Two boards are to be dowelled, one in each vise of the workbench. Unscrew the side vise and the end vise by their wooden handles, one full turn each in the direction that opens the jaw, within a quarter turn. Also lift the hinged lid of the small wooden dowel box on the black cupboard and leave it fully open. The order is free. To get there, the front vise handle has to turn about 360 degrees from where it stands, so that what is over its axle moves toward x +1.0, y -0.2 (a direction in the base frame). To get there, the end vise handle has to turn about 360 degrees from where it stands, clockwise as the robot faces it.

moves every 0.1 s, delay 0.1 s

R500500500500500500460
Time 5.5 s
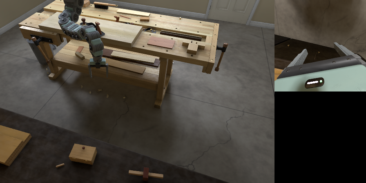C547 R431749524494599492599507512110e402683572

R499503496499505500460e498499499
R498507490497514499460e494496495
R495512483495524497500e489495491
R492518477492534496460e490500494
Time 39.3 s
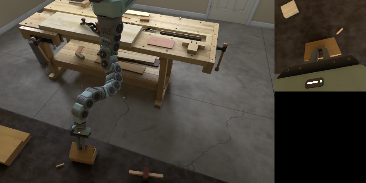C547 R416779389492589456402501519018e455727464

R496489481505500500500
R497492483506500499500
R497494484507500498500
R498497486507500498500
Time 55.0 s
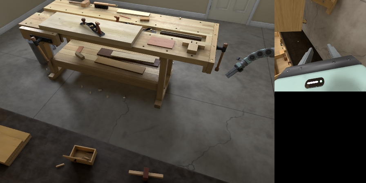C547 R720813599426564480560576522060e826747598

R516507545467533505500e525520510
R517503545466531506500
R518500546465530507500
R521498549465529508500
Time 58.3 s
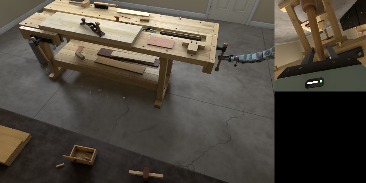C547 R727822684407517532465484408049e823771629

R500501500500500500472
hold
hold
hold
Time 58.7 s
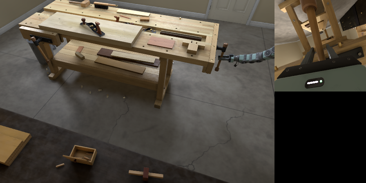C547 R727822684407517532465484408046e823771629

hold
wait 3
R500500501500500500496
hold
hold
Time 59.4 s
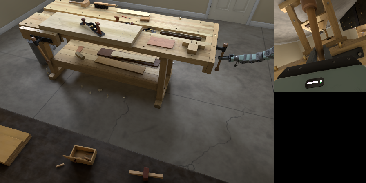C547 R727822684407517532465484408025e823771630

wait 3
R502500505506499498500
R504500510512498496500
R506499517519496493500
R508496523526495491500
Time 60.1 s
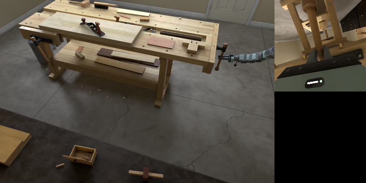C547 R728822686407517533466493406025e823772631

R509492527532494489500
R509488527535494489500
R509483526535494489500
R508480524535494489500
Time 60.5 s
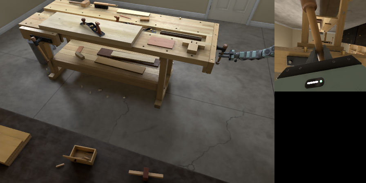C547 R733819698407518532478545414025e827772638

R507477521535493489500
R506475518535493489500
R505473516535494489500
R503472512534494489500
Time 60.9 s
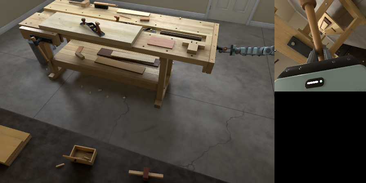C547 R736811706407518532496582443025e829771640

R502470508534494489500
R501469504535493490500
R499468500535493490500
R498469496535493489500
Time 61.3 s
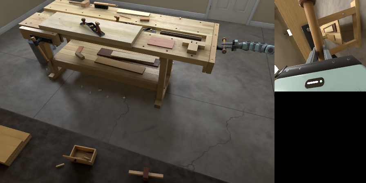C547 R737796710407518532518598497025e834768640

R496470492535493489500
R495471488535493489500
R494474484535493489500
R493476481535493489500e510495494
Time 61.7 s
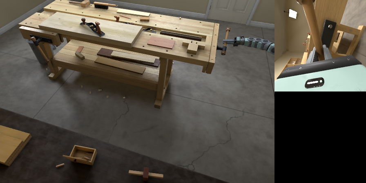C547 R736785707407518533531585542025e838766638

R491480477535493489500
R490482474536492488500
R490487472536492488500
R490491470536492488500
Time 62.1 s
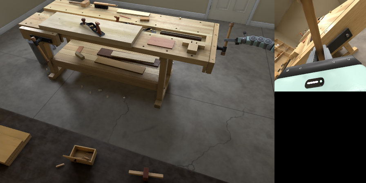C547 R733775697407518533537540584025e843763635

R490496470536493488500
R489500469536493487500
R490505470536493487500
R490509470536492487500
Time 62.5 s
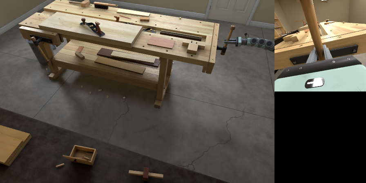C547 R729773686407517533532491594025e845762632

R491514472536492487500
R492517474536493488500
R493521477535493488500
R494524480535493487500
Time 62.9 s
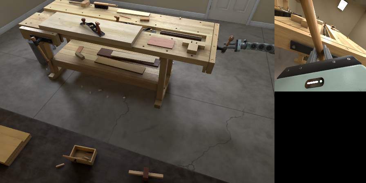C547 R725778674407517533517439578025e844763627

R496527484535494487500
R497529487534493488500
R498531491534493487500
R499533495534494487507
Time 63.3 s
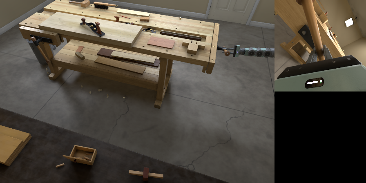C547 R722790665407516532494405531025e842766624

R501531500534494487506
R502532504534494487500
R504531509534494487500
R505530513535493487500e495509512
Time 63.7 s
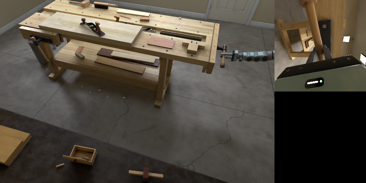C547 R722802665407516533478403486025e839769623

R507528517535494487500e496509515
R508525520535494487500e496508515
R509521524535494487500e496507516
R509518526535493487500
